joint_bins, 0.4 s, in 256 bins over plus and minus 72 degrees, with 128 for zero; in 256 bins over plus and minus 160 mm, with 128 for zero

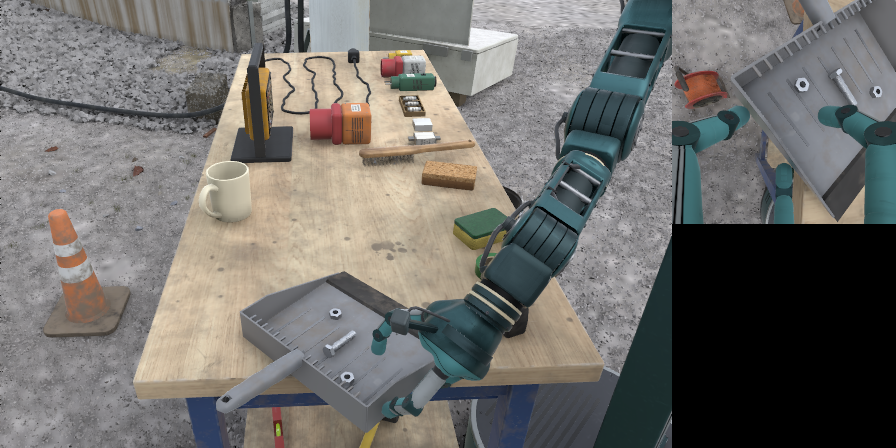R joints -99 62 25 -23 -42 163, 84 682 35, 53 20 -82, 40 -91 3, 76, tips 0 -47 153, 40 23 153, -40 23 153. Torso joints 672. Camera -202 1105 598, 57 -61 -55, -73 -68 -1

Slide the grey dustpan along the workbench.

128 129 125 127 129 129 122 128 132 128 124 126 128 132 126 128 128
